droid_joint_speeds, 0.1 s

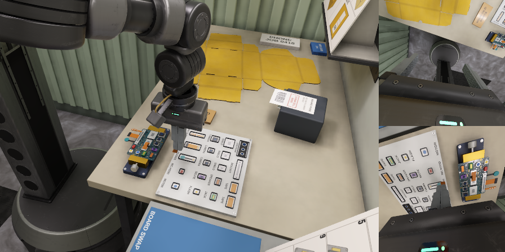R joints 96 29 -114 99 -68 2 73, 525 -233 55, 0 0 -100, -100 8 0, 0. L joints 127 23 -93 133 -74 33 -156, 362 136 309, 0 0 -100, 0 -100 0, 110. Torso joints 717. Base. Camera 637 -710 530, -14 75 -65, 98 21 4

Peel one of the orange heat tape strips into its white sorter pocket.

[-0.08, -0.22, -0.11, -1.12, 0.06, 0.38, -0.81, 1.00, 0.00, 0.00, 0.00, -0.01, 0.00, 0.00, 0.00, 0.00, 0.000, 0.000, 0.000, 0.00]
